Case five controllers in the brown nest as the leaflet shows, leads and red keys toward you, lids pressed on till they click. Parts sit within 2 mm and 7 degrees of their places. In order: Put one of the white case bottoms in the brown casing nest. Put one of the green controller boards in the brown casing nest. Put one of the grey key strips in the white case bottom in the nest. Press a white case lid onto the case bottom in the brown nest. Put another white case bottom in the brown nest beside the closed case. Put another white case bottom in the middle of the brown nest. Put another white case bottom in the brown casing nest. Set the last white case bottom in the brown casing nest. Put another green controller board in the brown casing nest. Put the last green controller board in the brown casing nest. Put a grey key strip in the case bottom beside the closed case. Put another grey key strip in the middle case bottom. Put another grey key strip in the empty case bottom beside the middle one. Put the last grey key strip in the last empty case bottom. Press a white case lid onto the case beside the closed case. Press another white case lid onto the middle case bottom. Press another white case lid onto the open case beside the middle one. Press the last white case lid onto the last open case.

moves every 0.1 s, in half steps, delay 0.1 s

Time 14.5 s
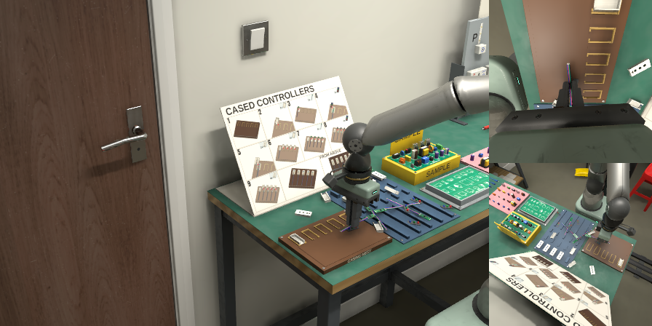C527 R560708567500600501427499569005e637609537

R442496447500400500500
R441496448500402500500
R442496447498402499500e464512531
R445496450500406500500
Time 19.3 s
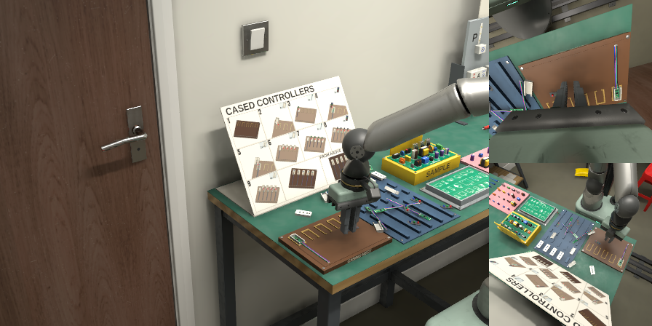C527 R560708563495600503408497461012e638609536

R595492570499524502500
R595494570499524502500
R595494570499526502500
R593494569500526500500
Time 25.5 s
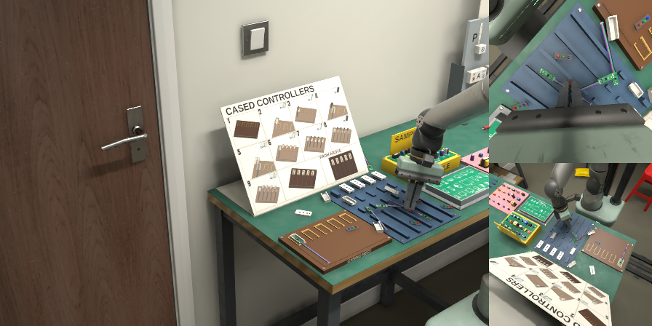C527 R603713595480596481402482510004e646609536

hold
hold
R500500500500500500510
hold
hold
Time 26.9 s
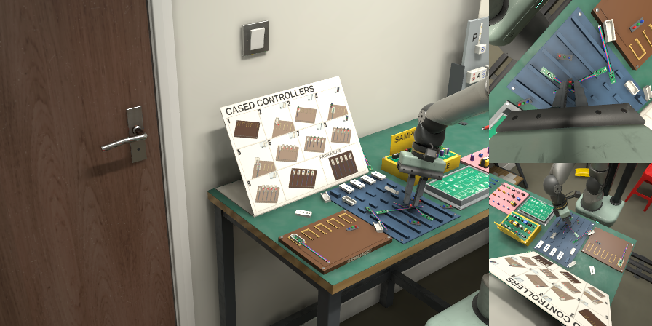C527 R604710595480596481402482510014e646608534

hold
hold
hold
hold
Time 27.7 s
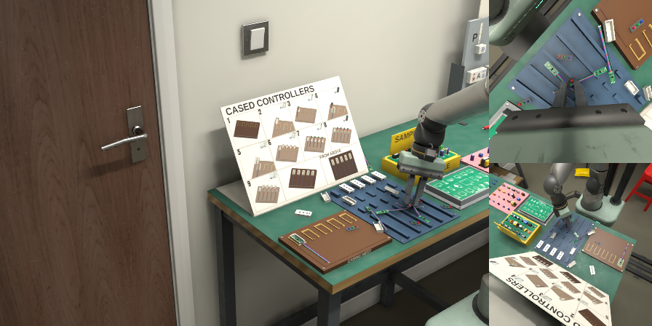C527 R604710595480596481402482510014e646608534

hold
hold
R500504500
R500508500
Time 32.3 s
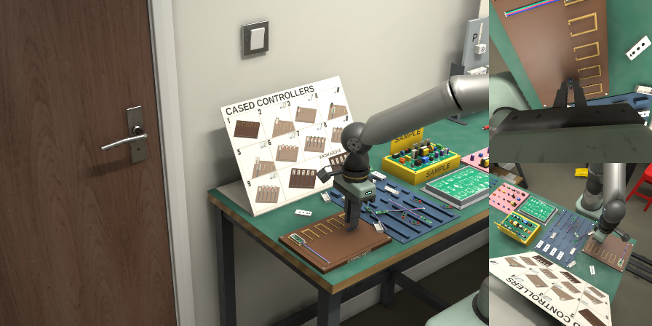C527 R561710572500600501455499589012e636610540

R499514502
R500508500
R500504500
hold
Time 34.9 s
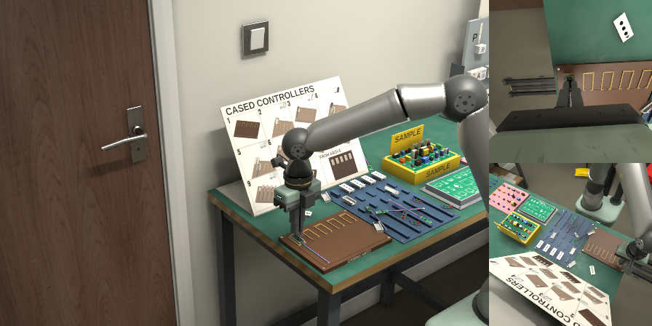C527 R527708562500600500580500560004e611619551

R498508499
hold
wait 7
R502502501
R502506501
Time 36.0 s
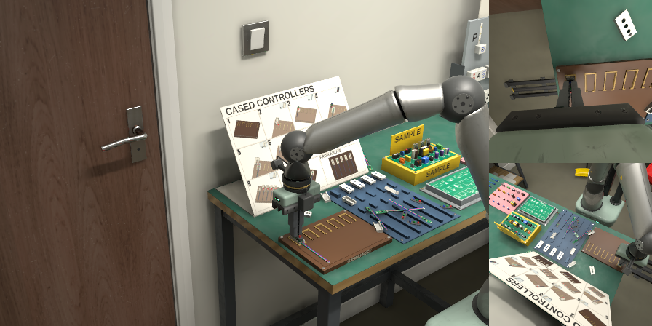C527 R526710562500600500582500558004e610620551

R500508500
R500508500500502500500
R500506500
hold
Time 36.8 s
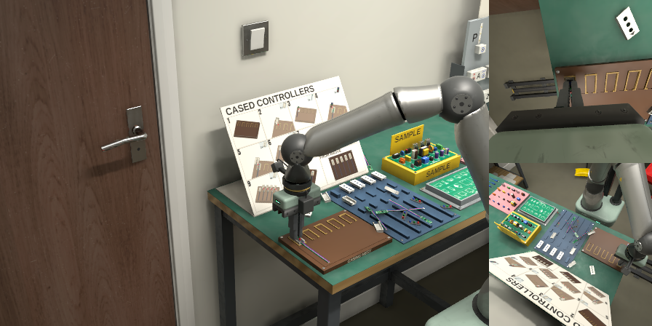C527 R526712562500600500582500557006e610620551

hold
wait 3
R500494500
R500488500
R503482503
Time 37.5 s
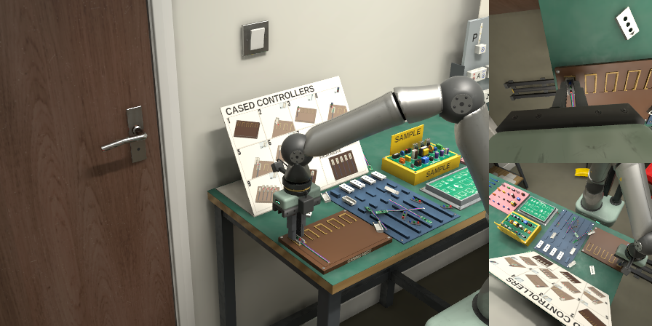C527 R526711562500600500582500557014e610620551

R506480511
R520486530
R536494551500500500514
R552498575
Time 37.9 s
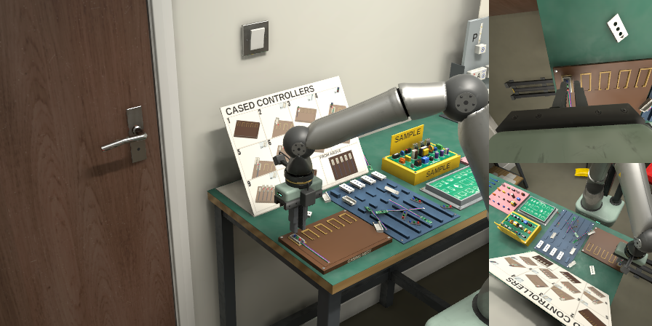C527 R528708565500600500582500557014e612618551

R563498590
R569496596
R571496597e538492517
R569496596
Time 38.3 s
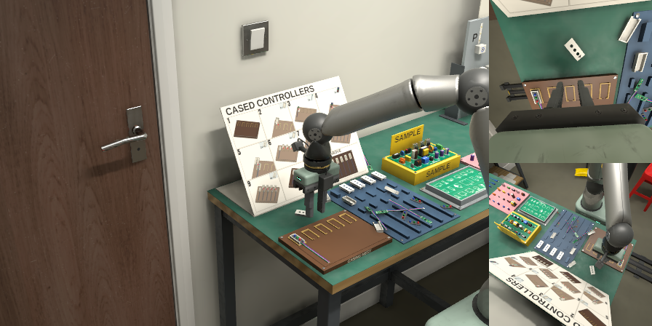C527 R542707584500600500582501557028e620616553

R569498596
R568498598
R568496598
R569496596
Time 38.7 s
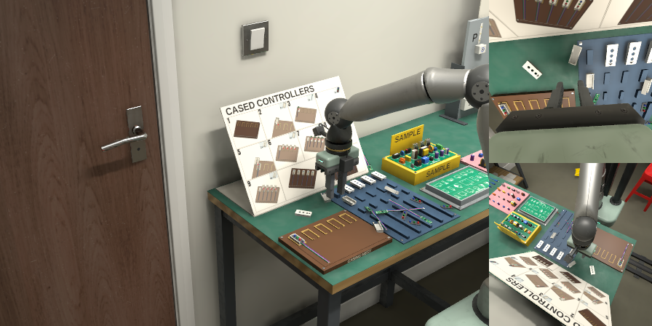C527 R557706605500600499582501557028e627615557

R566498593
R556500581
R543502560
R525508534
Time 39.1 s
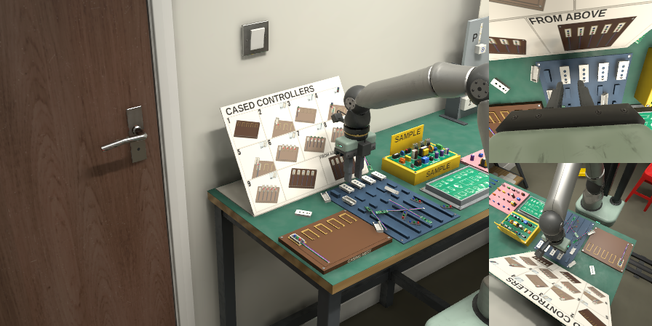C527 R571706626500600499582501557028e630617564

R511512515
R502512505
R501508503
R500504500
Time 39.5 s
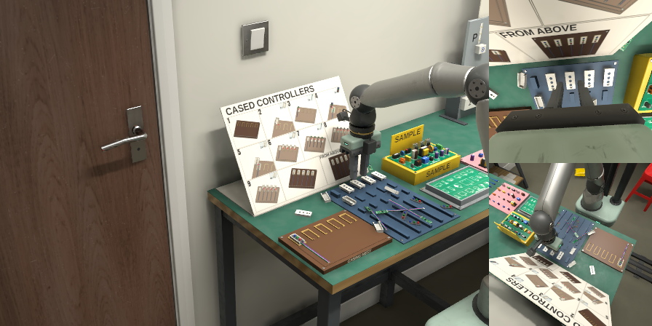C527 R575708630500600499582500557028e630618566

hold
hold
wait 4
R500502500
R498506499
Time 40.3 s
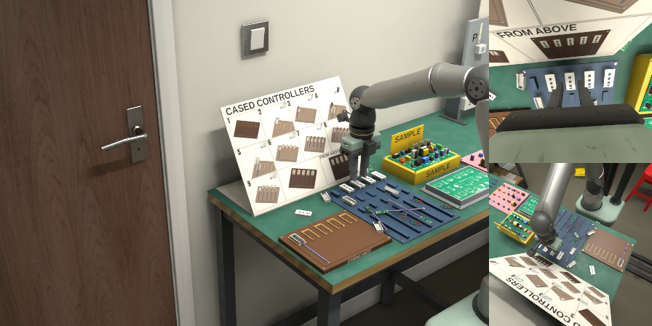C527 R575708630500600500582500557028e630618566

R498512499
R500516500
R500518500
R500518500
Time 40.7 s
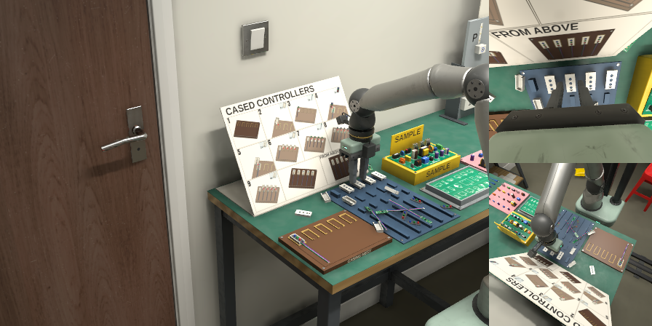C527 R575711630500600500582500557028e630618567

R500512500
R500506500
R500504500
hold
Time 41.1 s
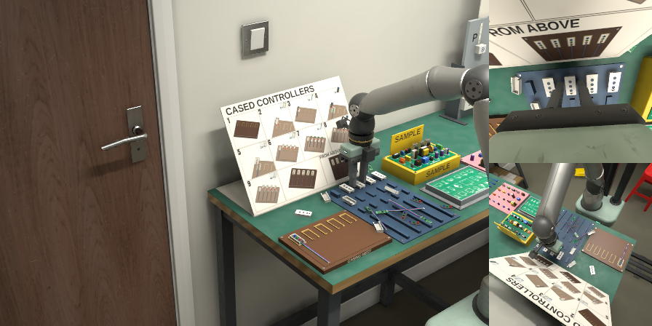C527 R575713630500600500582500557028e629619568

hold
R500500500502500501492
hold
hold
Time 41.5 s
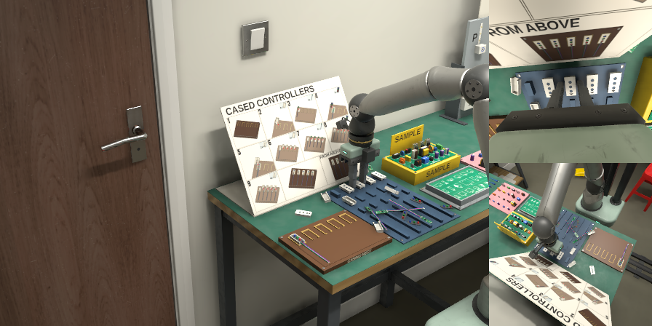C527 R575714630500600500582500557020e629619568

hold
R500498500500500500493
hold
R500500500500500500493
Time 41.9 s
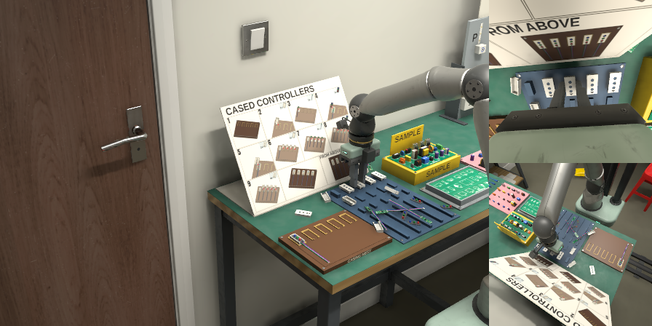C527 R575714630500600500582500557020e629619568

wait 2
R500494500
R501486498
R497480497
R493478491
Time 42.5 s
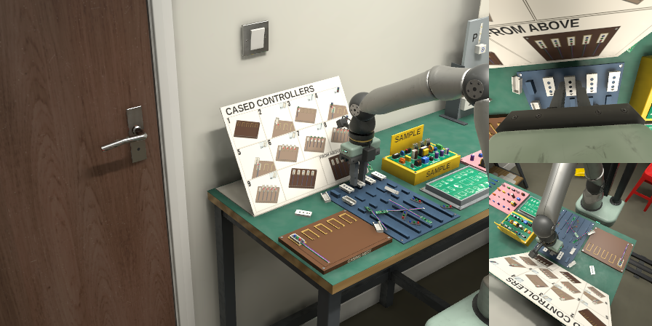C527 R575712630500600500582500557020e630618567

R480486470
R464492449
R448496425
R437496408
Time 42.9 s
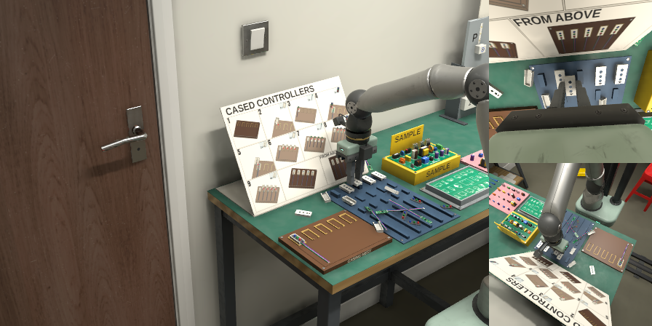C527 R570709624500600501582500557020e629617563

R433496402
R433496402
R430496401
R430496399
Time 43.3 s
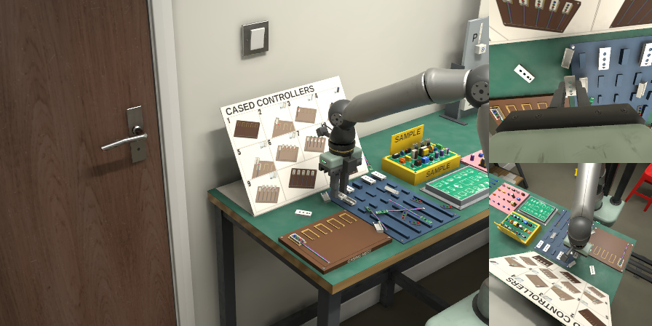C527 R556708603500600501582500557020e626615556

R432496400
R432496402
R432496402
R435498405e467510496
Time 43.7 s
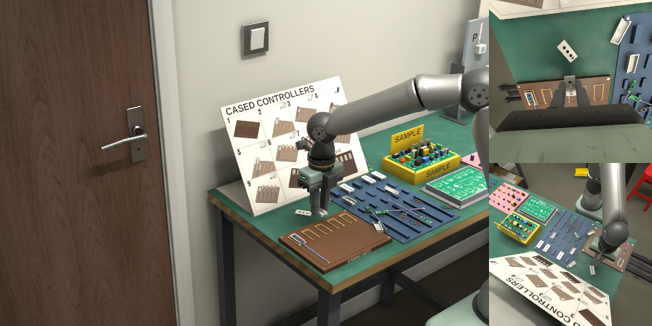C527 R540707581500600501582500557020e620616552

R446500420
R457504440
R475506464
R489512485
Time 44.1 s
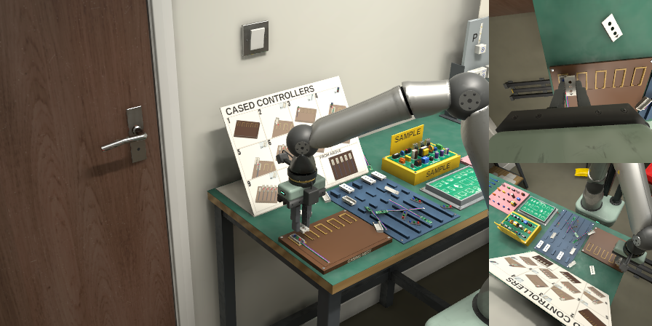C527 R528707563500600501582500557020e613618551

R497510497
R500508500
hold
R500502500
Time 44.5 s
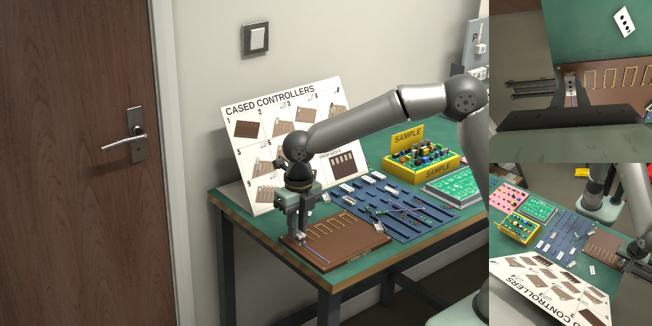C527 R527709561500600500582500557020e611619551

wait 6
R500502500
R500506500501500498500
R500510500
R499512502
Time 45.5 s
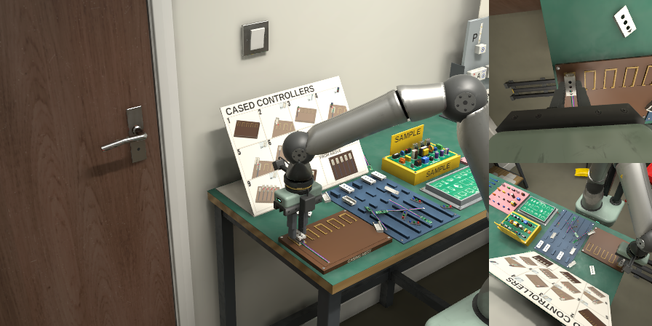C527 R527710561500600501582500557020e611619551

R499512502
R500510500
hold
R500502500
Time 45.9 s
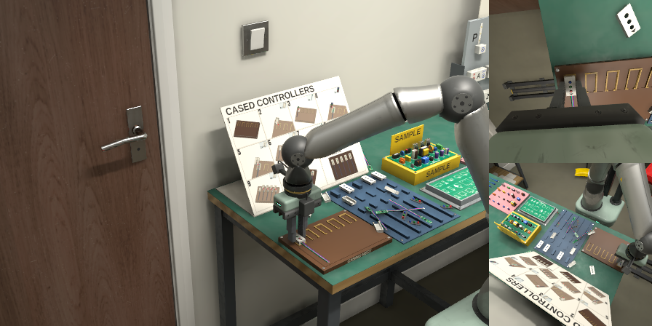C527 R527713561500600501582499557020e610620551

hold
hold
R500504500
R500508500
R500512500
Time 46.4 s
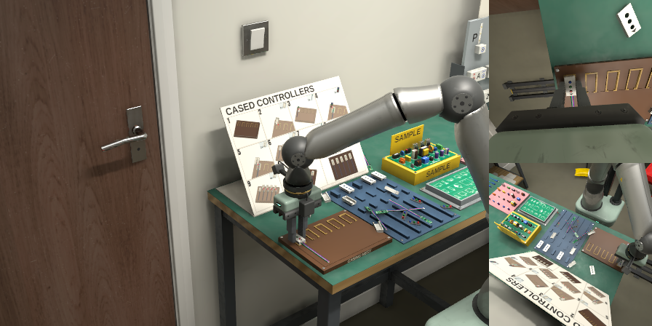C527 R527713561500600501582499557020e610620551

R500518500
R500520500
R500522500
hold
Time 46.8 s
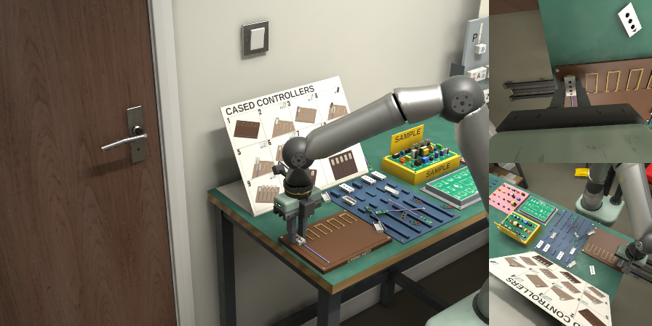C527 R527713561500600501582499557020e609620551

hold
R500514500
R500508500
R500502500
R500498500500500500504
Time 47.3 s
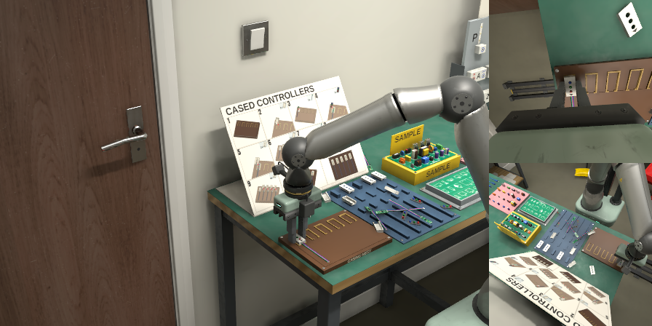C527 R527713561500600501582499557020e610620552

hold
R500498500
hold
hold
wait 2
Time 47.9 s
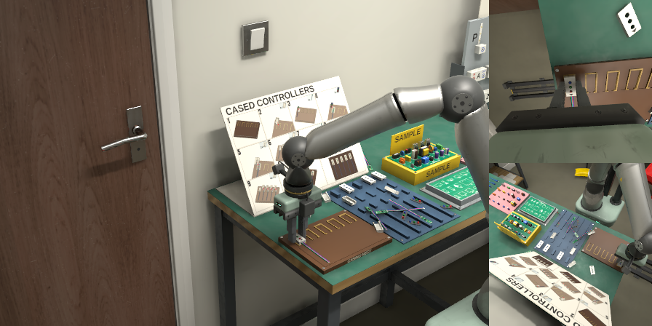C527 R527713561500600501582499557020e610620551

R500500500500500500510
R500500500500500500505
hold
hold
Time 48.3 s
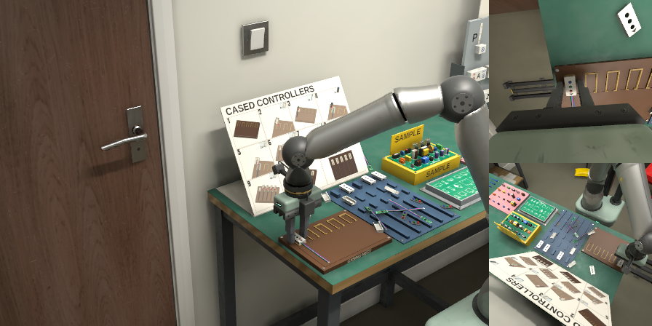C527 R527713561500600501582500557029e610620551

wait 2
R500494500
R500488500
R503482503
R509482510
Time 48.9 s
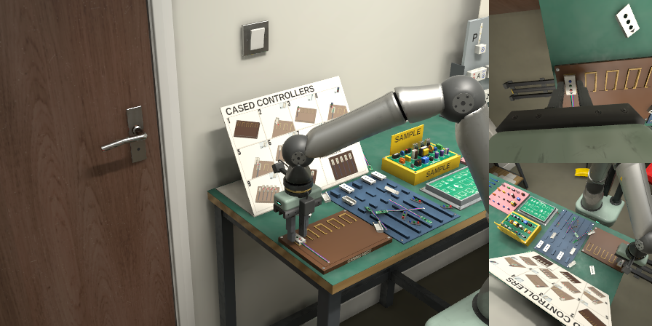C527 R527711561500600501582500557025e610619551

R525486529
R544492552
R561492574
R573492587
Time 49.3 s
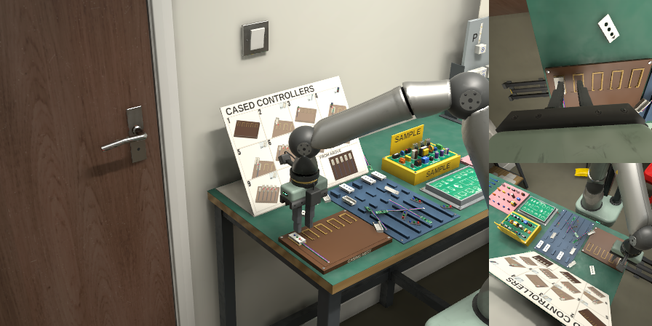C527 R532708567500600501582500557025e615617551

R579492594
R579492594
R579492594
R575492592500500500500
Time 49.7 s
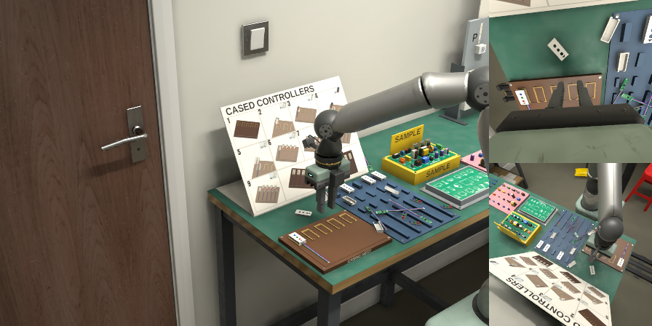C527 R547707585500600501582500557025e625614552

R565496580
R551500561
R531506536
R513512516
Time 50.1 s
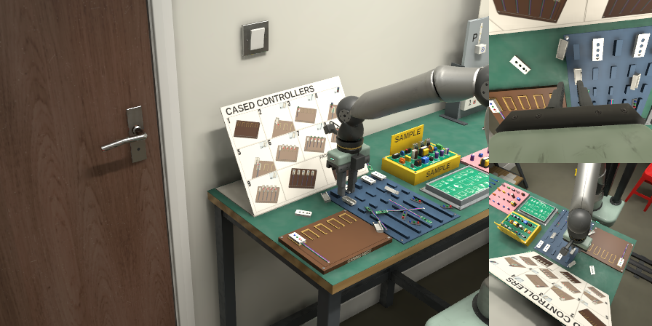C527 R563705605500600500582500557025e630613553

R504512506
R501508503
R500504500
hold
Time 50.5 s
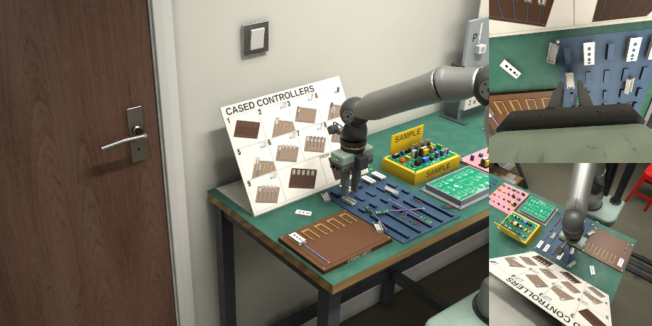C527 R565708607500600500582500557025e630614555

hold
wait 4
R498502499
R498506499
R500512500
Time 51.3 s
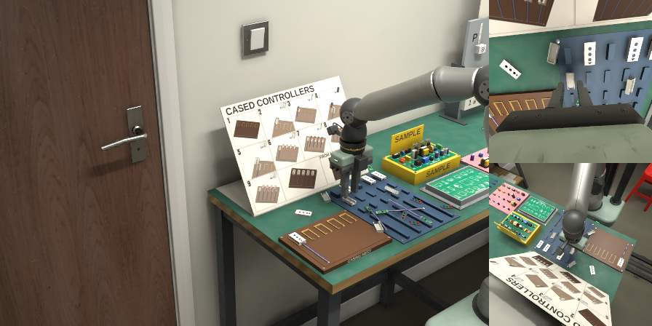C527 R565708607500600500582500557025e630614555

R500516500
R500520500
R501518498
R500514500
